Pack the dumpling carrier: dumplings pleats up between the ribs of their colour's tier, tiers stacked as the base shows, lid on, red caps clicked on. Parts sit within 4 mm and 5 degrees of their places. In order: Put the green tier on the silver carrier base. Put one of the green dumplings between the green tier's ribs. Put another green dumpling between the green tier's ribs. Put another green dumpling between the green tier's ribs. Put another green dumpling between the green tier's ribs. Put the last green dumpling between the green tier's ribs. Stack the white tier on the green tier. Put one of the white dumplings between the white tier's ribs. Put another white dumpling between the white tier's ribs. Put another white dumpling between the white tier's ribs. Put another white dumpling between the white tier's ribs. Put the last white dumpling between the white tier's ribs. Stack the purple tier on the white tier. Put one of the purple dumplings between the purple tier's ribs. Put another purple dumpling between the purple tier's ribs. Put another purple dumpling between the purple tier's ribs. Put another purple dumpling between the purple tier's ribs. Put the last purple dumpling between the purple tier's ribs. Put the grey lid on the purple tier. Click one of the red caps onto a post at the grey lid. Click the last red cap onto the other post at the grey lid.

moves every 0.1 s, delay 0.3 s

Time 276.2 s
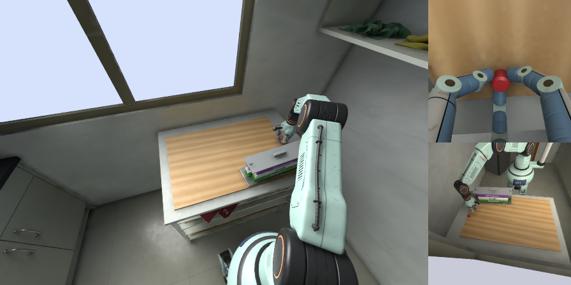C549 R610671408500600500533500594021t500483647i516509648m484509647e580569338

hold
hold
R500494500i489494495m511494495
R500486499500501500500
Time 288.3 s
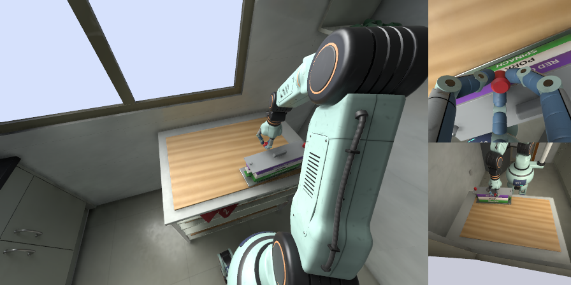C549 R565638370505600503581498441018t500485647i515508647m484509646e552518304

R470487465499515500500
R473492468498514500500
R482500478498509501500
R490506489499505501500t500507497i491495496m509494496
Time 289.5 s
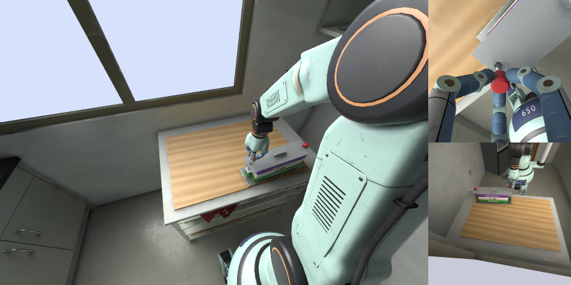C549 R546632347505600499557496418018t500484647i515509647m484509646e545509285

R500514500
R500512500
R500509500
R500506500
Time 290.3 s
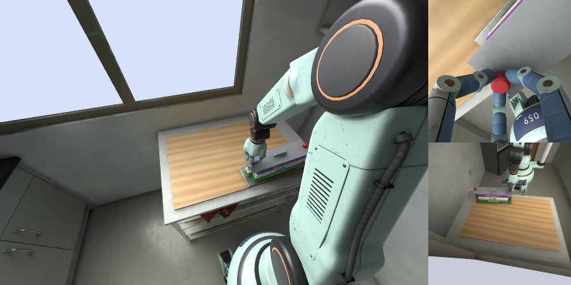C549 R545640347505600499557496418018t500484646i514509647m484509646e545512292

R500509501t500521488i474485482m526485483
R500510501t500523486i472483479m531483478
R500512500t500525485i469482476m533481475
R500514500500500500500t500526484i468481473
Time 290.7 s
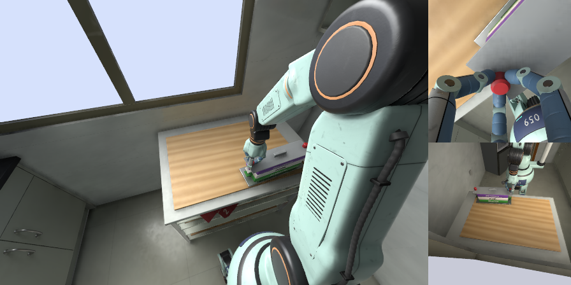C549 R546642348505600499557496418016t500486645i513508646m483509645e544512293

R500514500
Ri468481474
hold
hold
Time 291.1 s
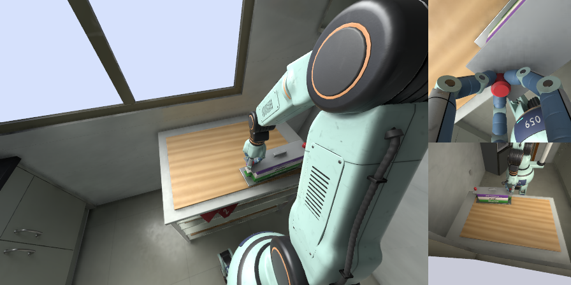C549 R545642348505600500557497418015t500487644i512508645m484510644e544513294

R500508500
R500503500
R500501500
R500499500
hold
Rt500524485i470482476m531482478
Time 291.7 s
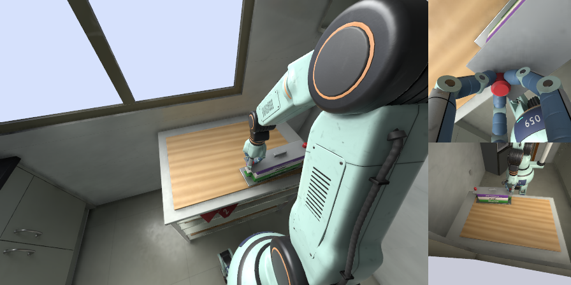C549 R545642348505600500557497418015t500487645i513508645m484510645e544512293

Rt500521488i473484480m528484481
Rt500518490i476486484m525486485
Rt500514493i481489489m519489490
Rt500505498i493496497m507496497
Rt500499500i501500500m499500500
Rt500497500i502501500m498501500
Rt500496499i504502499m496502499
Rt500492500i506503500m495503500
Ri506503500m494503500
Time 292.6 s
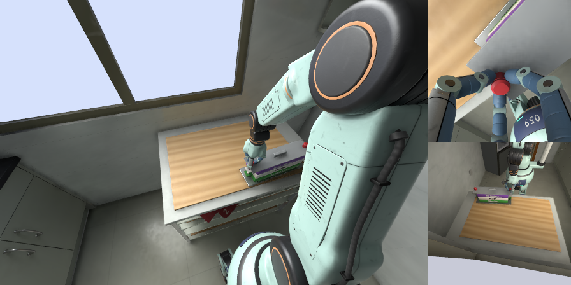C549 R545642348505600500557497418019t500485646i514509646m482511646e544512293

Rt500494501m498501501
R500499500m501499501
R500494500
R500487500
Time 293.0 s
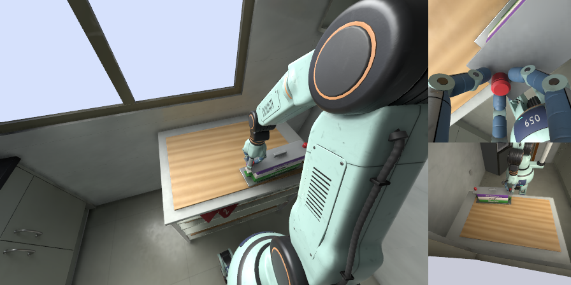C549 R545642347505600500557497418032t500477646i520512646m477513646e544512293

R501476500500500501500
R501467500t500493500i506503500m494503500
R500463500500500502500t500491500i507504500m493504500
R500464500500500503500
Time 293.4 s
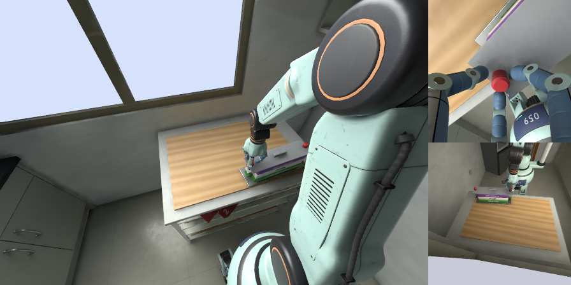C549 R546638347505600500557497418033t500476646i521512646m479512647e545510288

R500472501500500503500
R500483500500500502500
R500492500
hold
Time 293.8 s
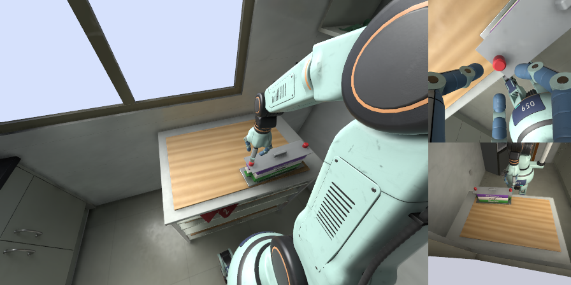C549 R546624348502600500557499418047t500468646i527515646m473515647e546507280

hold
hold
hold
hold
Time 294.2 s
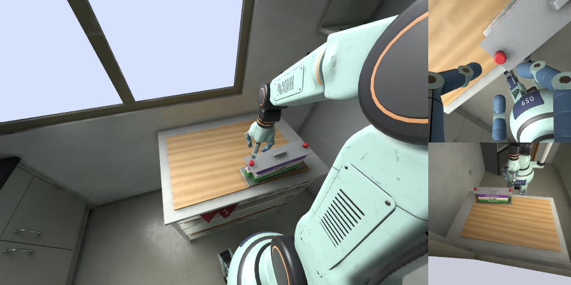C549 R546619347501600500557500418050t500467646i528516646m472516647e546507277

hold
hold
hold
hold
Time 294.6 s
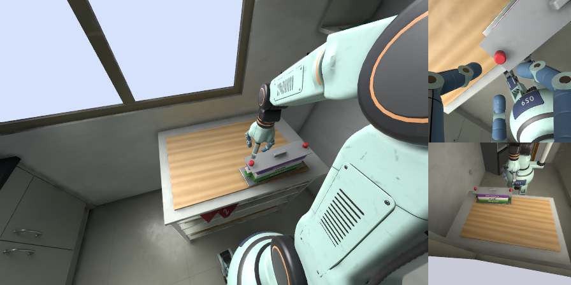C549 R546619347501600500558500418050t500467646i528516646m472516647e546507277

hold
hold
hold
hold
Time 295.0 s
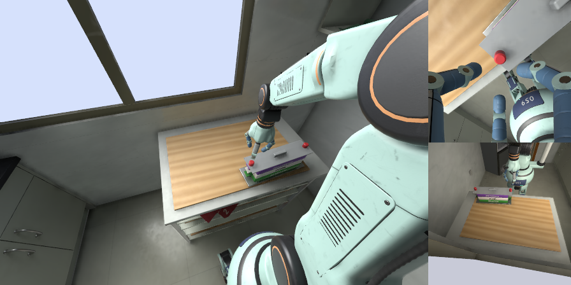C549 R546619347501600500558500418050t500467646i528516646m472516647e546507277

done
